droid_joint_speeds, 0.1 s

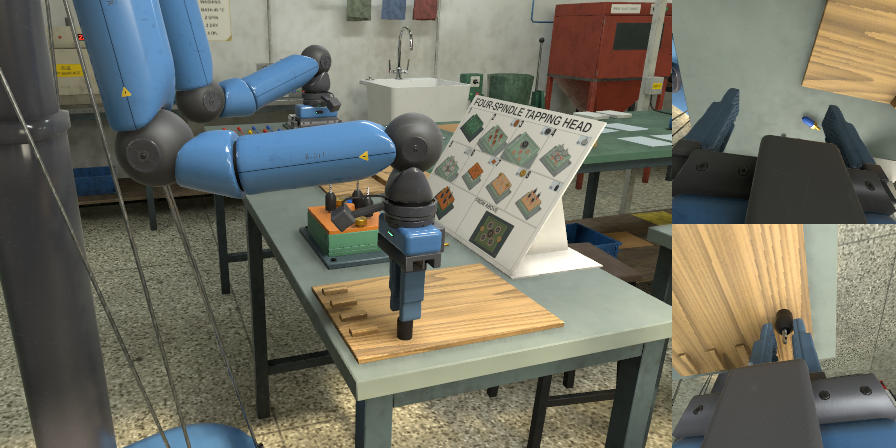R joints 10 1 97 0 -98 -20, 439 -277 55, 0 -1 -100, 17 -98 1, 21. L joints 35 5 103 0 -108 66, 392 434 114, 0 -1 -100, 98 20 0, 94. Torso joints 770. Base. Camera 251 -948 415, 13 94 -33, 99 -14 0

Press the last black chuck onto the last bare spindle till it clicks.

[0.00, 0.00, 0.00, 0.00, 0.00, 0.00, 0.97, 0.00, 0.00, 0.00, 0.00, 0.00, 0.00, 0.00, 0.000, 0.000, 0.000, 0.00]
